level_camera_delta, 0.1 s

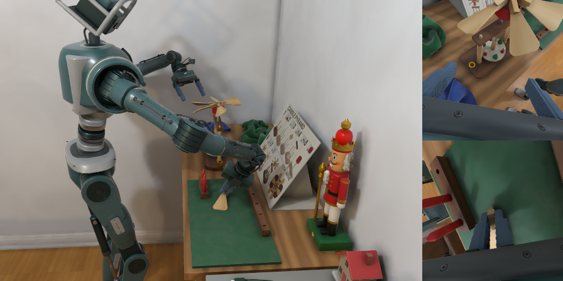R 60 738 1221, -45 85 25, 87 49 -8, 10. L -77 515 1698, 46 74 -49, -73 0 -68, 110. Base. Camera 773, 0 40 92, 100 -1 0

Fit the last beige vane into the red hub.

R500491500500500500490 L500500500 B500500500
